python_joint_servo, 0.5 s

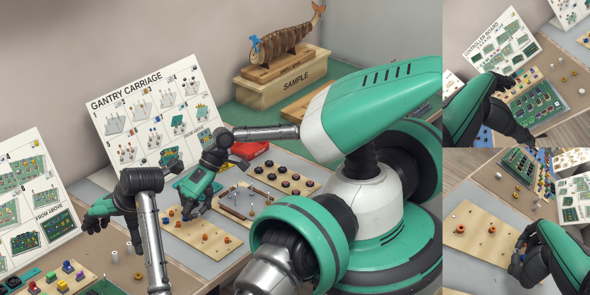R joints 77 30 -76 86 93 -61 -37, 518 8 873, 1 0 -100, 10 100 0, 2, tips 18 35 105, 18 58 107, 7 45 64, -10 41 58, -22 41 52. L joints -12 73 61 131 85 -98 25, 363 381 1115, 0 0 -100, -100 0 0, 96, tips 15 12 123, 21 -106 124, 4 -106 125, -13 -107 122, -28 -104 102. Torso joints 236. Base. Camera -592 1088 2065, 58 -61 -53, -73 -68 -1
right.servo_j([1.347, 0.527, -1.327, 1.493, 1.623, -1.057, -0.642])
right.gripper.move(0.002)
right.move_thumb(0.018, 0.035, 0.105)
right.move_index(0.018, 0.058, 0.107)
right.move_middle(0.007, 0.045, 0.064)
right.move_ring(-0.010, 0.041, 0.058)
right.move_little(-0.022, 0.041, 0.052)
left.servo_j([-0.213, 1.269, 1.066, 2.279, 1.481, -1.715, 0.443])
left.gripper.move(0.096)
left.move_thumb(0.015, 0.012, 0.123)
left.move_index(0.021, -0.106, 0.124)
left.move_middle(0.004, -0.106, 0.125)
left.move_ring(-0.013, -0.107, 0.122)
left.move_little(-0.028, -0.104, 0.102)
torso.move(0.236)
base.move(0.000, 0.000, 0.000)

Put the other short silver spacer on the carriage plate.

right.servo_j([1.342, 0.787, -1.251, 1.639, 1.787, -1.188, -0.846])
right.gripper.move(0.000)
right.move_thumb(0.018, 0.037, 0.104)
right.move_index(0.019, 0.055, 0.106)
right.move_middle(0.007, 0.044, 0.064)
right.move_ring(-0.011, 0.041, 0.058)
right.move_little(-0.021, 0.041, 0.053)
left.servo_j([-0.212, 1.271, 1.068, 2.279, 1.482, -1.717, 0.443])
